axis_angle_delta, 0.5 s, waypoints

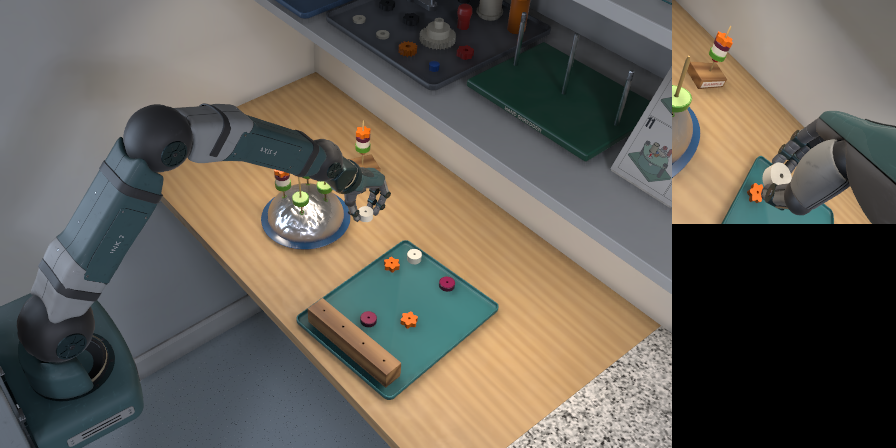R 699 58 163, 2 0 -100, 100 8 2, 23, tips 15 26 124, 21 63 126, 4 65 126. Camera -37 -920 1316, 40 59 -70, 82 -57 -1

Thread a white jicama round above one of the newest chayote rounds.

position: 0.5 11.6 5.2; rotation: 0.05 0.02 1.00 9.5; gripper: 0.8; thumb: 0.1 0.5 -0.1; index: 0.0 -0.5 -0.1; middle: 0.0 -0.2 -0.1
